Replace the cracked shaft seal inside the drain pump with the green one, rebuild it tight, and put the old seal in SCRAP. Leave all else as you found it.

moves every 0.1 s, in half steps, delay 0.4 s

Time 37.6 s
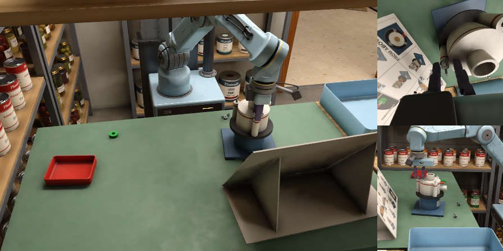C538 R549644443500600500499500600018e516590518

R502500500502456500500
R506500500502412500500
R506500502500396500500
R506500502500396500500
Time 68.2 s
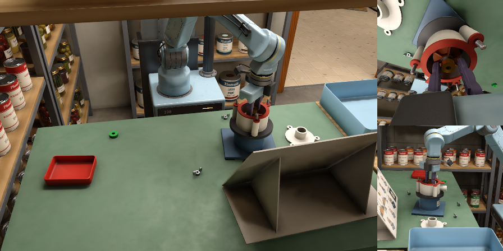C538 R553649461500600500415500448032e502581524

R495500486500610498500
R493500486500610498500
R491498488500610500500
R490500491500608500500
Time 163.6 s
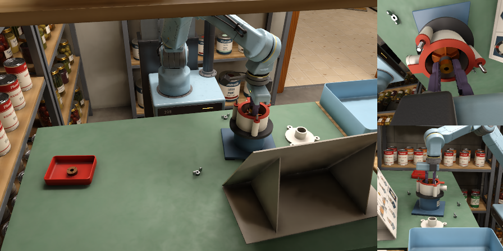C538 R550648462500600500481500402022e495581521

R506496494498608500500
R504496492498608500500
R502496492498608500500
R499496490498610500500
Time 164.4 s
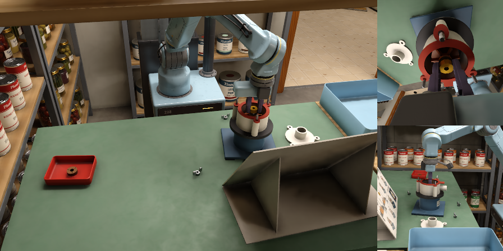C538 R552648459501600500401500515022e505581524

R490496497500610500500
R490496499500610500500
R488496501500610500500
R488496503498610500500
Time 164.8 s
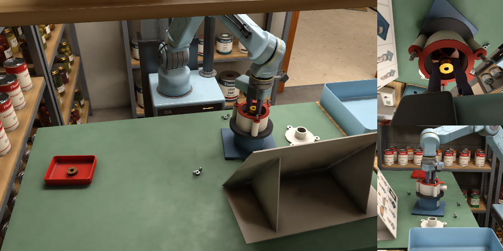C538 R551648457500600500453500588022e508581525

R488496505498610500500
R490496506498610500500
R490496506498600500500
R494496504498558498500
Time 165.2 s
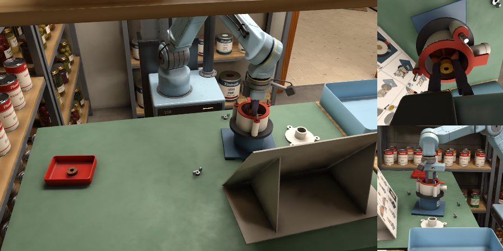C538 R549649456500600500523500597022e512581528

R496496500498518500510
R496496498500502500509
R496498496500488500500
R502502492500448500500e485504485
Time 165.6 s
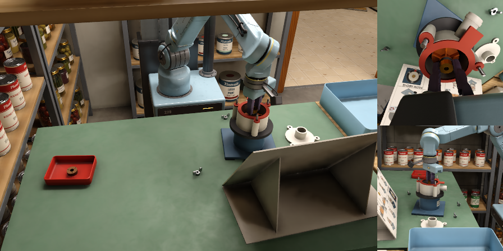C538 R547649457500600500579500562022e515580531

R510500492500410500500e481506479
R512500491500394500500
R514502495500390502500
R514502497500390502500
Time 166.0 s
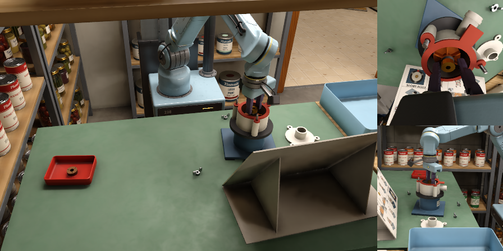C538 R547648456500600500561500579031e514580530

R516500501502390500500
R514500505502392500500
R512500507500392502500
R510500509500390502500
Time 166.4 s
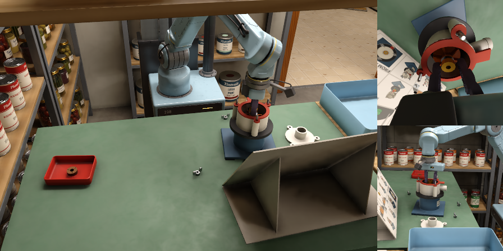C538 R550648455500600499482501598031e511581526

R509500512500392500500
R507502514502390500500e476498491
R503500514500390502500e476498491
R501500514500390502500
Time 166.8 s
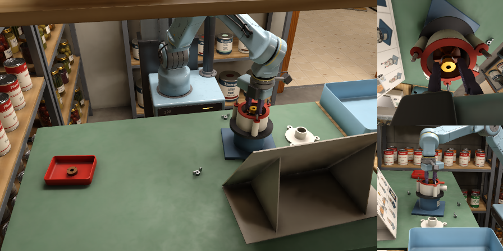C538 R552648457500600500422500562031e508582524

R497500516500392500500
R495500514502394500500
R493500510502394502500
R490500508500394502500
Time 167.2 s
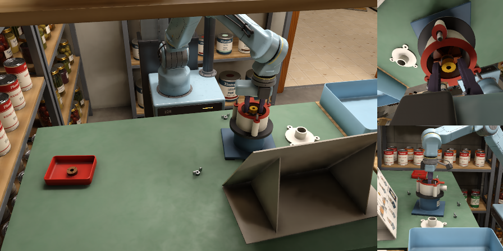C538 R553648460500600500401500483031e503581523

R488500507500396500500
R486500507500396500500e470502492
R486502503502396500500
R486500499502396500500
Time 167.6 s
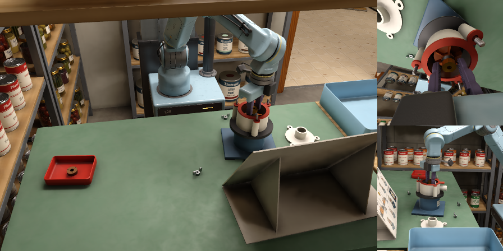C538 R551648463500600500452499412031e499581523

R488500497500398500500
R488500495500400500500
R490500493500400500500
R494500490502400502500
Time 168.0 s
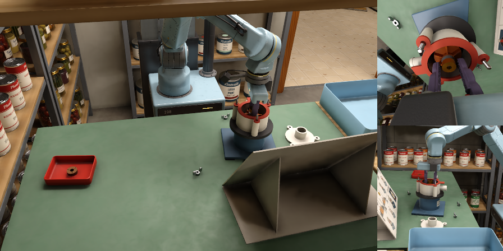C538 R548648463500600500529500404031e492581521

R496500490502414502469e485518479
R500502492500450500500
R502500494
hold
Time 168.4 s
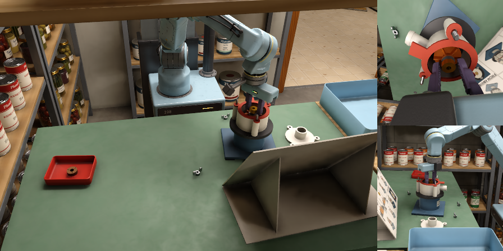C538 R546648461500600500586500450031e489583518

R502500500
hold
hold
hold
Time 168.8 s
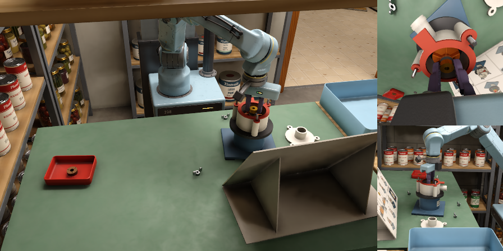C538 R546648460500600500593500462024e487585516

hold
hold
R502502500
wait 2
R504502502500542500500
R506502506500584500500
R508502506498600498500
R510502503498602498500
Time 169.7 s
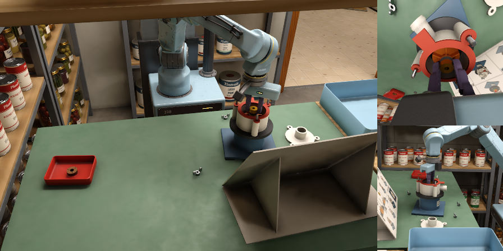C538 R547648460500600500592500462023e487585516

R510502503498602500500
R510500501498602500500
R512500499498604498500
R510500497498604498500e518498505
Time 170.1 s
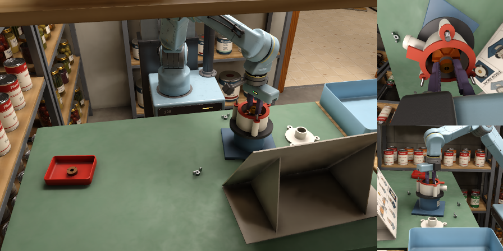C538 R548648462500600500547500412023e491583519

R510500496498604500500
R510500494498606500500
R508500492498606500500
R505500490498606500500
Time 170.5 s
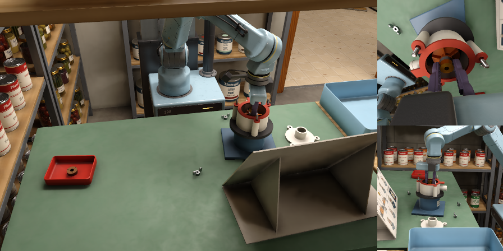C538 R550648462500600500472500404023e496582521

R503500490498608500500
R501500488498608500500
R499500488500610500500
R497500490500612500500e516500503
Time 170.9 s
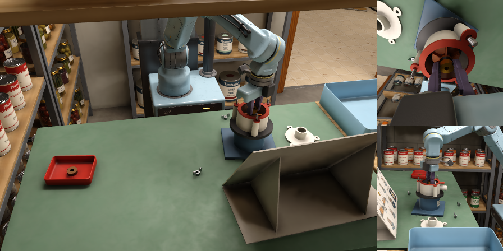C538 R552648460500600500407500463023e501581523

R496500490498610500500e512500503
R494500492498608500500
R492500492500610500500
R490500495500610498500
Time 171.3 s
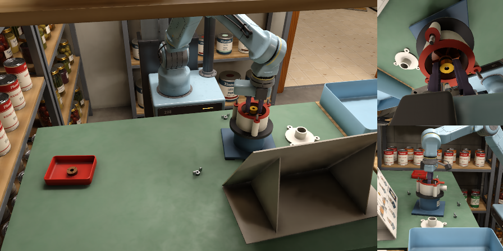C538 R552648458500600500406500535023e506581524

R490500497498608498500
R490500499498610500500
R488500503498610500500
R490500504498610500500
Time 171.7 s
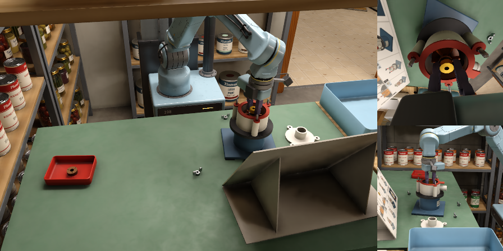C538 R550649456500600500462500592023e509581525

R490500506498610500500
R492498506498598500500
R496498504498558500500
R498498500498518500510
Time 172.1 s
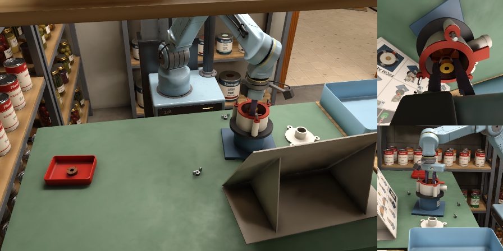C538 R548649457500600500543500590023e513580529

R496498498500504500508
R496500494500490500500
R502502492500448500500
R510500492500410500500e481506481
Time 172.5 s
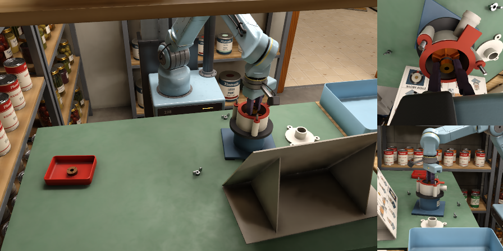C538 R547648457500600500579500561029e515580531

R514500493500392502500e479506479
R512500495500392502500
R516502497500390500500
R516502501500392500500
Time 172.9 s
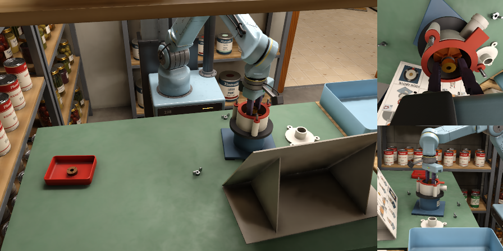C538 R548648456501600500552500585031e513580529

R514500505500390502500
R512498507502392502500
R510500509502392500500
R509502512500390500500
